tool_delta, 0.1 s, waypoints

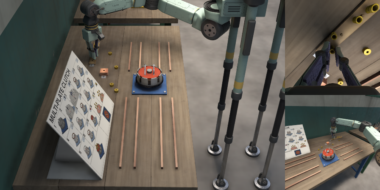R -254 1014 1691, 0 100 1, 72 -1 69, 11. Base. Camera 1052, -1 60 80, 100 1 0

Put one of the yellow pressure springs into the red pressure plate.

R499500487501499500497 B501500500
